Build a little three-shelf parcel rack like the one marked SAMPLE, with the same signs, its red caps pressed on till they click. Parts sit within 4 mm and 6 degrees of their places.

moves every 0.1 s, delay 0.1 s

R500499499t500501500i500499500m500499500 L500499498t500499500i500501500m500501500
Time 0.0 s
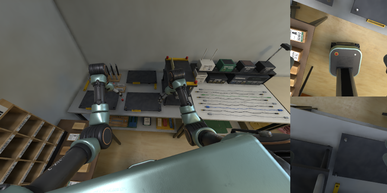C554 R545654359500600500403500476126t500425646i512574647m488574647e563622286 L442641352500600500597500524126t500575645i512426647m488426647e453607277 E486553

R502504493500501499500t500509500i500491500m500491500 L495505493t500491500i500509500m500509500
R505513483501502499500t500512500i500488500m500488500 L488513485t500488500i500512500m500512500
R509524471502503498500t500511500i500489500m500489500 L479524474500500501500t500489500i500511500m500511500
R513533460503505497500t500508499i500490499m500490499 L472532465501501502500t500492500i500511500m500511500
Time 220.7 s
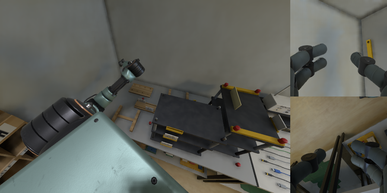C551 R588682215517598498439513578036t500473645i512526647m488526647e536616149 L464607407456550575552582477034t500526646i512476646m488475647e433611318 E540550

hold
hold
hold
hold
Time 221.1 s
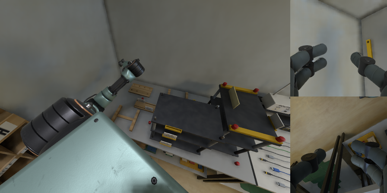C551 R588682216517598498439512578036t500473645i512526647m488526647e535616150 L463607407456549575552582477034t500526646i512476646m488475647e432611319 E540550

hold
hold
hold
R500501499 L500500498
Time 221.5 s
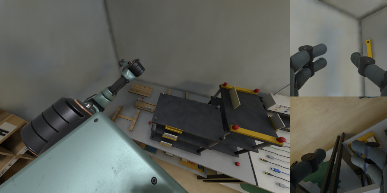C551 R588682216517599498439512578036t500473645i512526647m488526647e535616151 L463607407456549575552582477034t500526646i512476646m488475647e432611319 E540550

R500505499e500505500 L499505499e500505500
R500510499e500512500 L499510499e500511500
R499516499e500518499 L500515499e500517501
R500520499e500521500 L500519499e500521500
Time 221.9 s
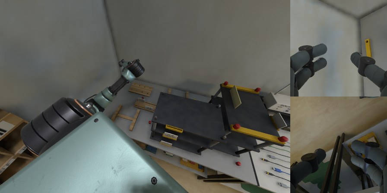C551 R588682216517598498439512578036t500473645i512526647m488526647e535616150 L463607407456549575552582477034t500526646i512476646m488475647e432611319 E540550

R500524499e499522501 L500524499e500523498
R500526499e499523502 L500526499e500524498
R500525499e499522501 L500524499e500523499
R500523499e500522501 L499521499e500522500
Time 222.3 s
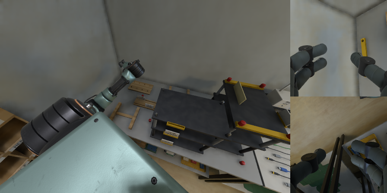C551 R588684216517598498439512578036t500473645i512526647m488526647e535616151 L463609407456549575552582477034t500526646i512476646m488475647e432612318 E540550

R500521499e500521500 L499520498e500521500
R499519499e500521500 L500519498e500521500
R499520499e500521500 L500519499e500521500
R500519499e500521500 L500518499e500520501
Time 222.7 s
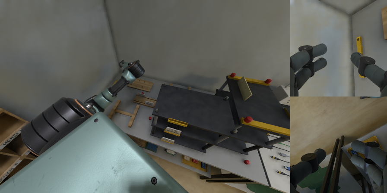C551 R588684216517599498439512578036t500473645i512526647m488526647e535616151 L463609407456549575552582477034t500526646i512476646m488475647e432612318 E540550

R500521499e500521500 L500520499e500521500
R500521499e500521500 L500520499e500521500
R500520499e500521500 L500519499e500521500
R500519499e500520500 L499519499e500520500
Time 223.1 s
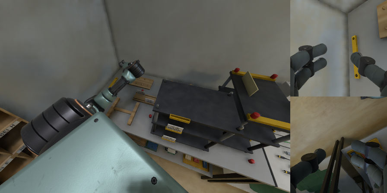C551 R588684216517598498439512578036t500473645i512526647m488526647e535617151 L463609407456549575552582477034t500526646i512476646m488475647e432612318 E540550

R500520499e500521500 L499520498e500521500
R500520499e500521500 L500519498e500521500
R500520499e500521500 L500518499e500521501
R500521499e500521500 L500520499e500521500
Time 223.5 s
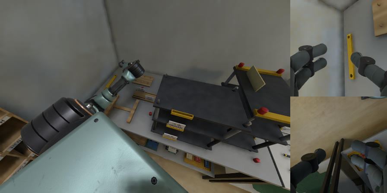C551 R588684216517598498439512578036t500473645i512526647m488526647e535616151 L463609407456549575552582477034t500526646i512476646m488475647e432611318 E540550

R499521499e500521500 L500520499e500521500
R499519499e500521500 L500519499e500521500
R500517499e501521499 L500516499e500520502
R500513499e502519498 L499512499e500517503
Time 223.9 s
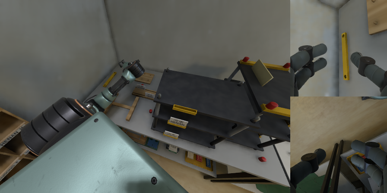C551 R588683216517598498439512578036t500473645i512526647m488526647e535616151 L463608407456549575552582477034t500526646i512476646m488475647e432611318 E540550

R500507500e501512499 L500506499e500511502
L500501499
hold
hold
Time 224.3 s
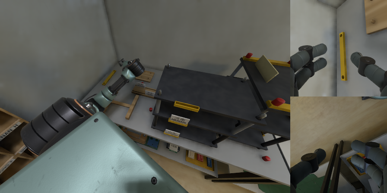C551 R588682216517598498439512578036t500473645i512526647m488526647e535616151 L463607407456549575552582477034t500526646i512476646m488475647e432611319 E540550

hold
hold
R500500499 L491506506495497497500
L482514514489494493500
L470521522483492488500
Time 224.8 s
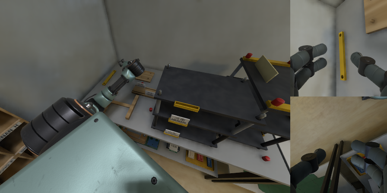C551 R588682216517599498439512578036t500473645i512526647m488526647e535616151 L461609409455554571555580474034t500526646i512476646m488475647e430607322 E540550

L462525524479490485500
L456525522478489483500
L454525517478489481500
L453523511480490479500
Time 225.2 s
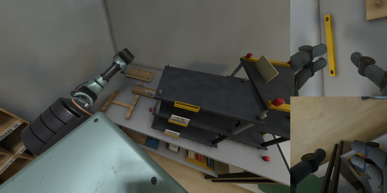C551 R588682216517599498439512578036t500473645i512526647m488526647e535616150 L445620418461580545574556464034t500526646i512476646m488475647e422592330 E540550

L451523507482490477500
L449522500485490476500
L448521495488490476500
L459515493492493482500
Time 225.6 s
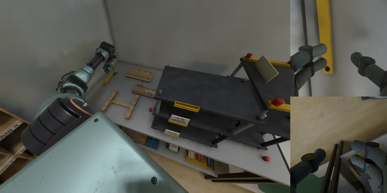C551 R588682216517599498439512578036t500473645i512526647m488526647e535616150 L425631420486597519592519467034t500526646i512476646m488475647e413579331 E540550

L472510493495495487500
L487504495
L496501497500499498500
L500499498
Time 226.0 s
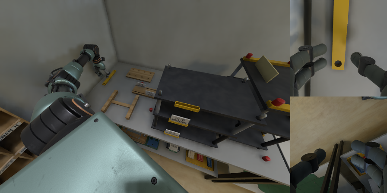C551 R588682216517598498439512578036t500473645i512526647m488526647e536616150 L415635418501599512596502472034t500526646i512475646m488475647e411576331 E540550

R500500499
L501500499
L501507499
L501514498500500501500
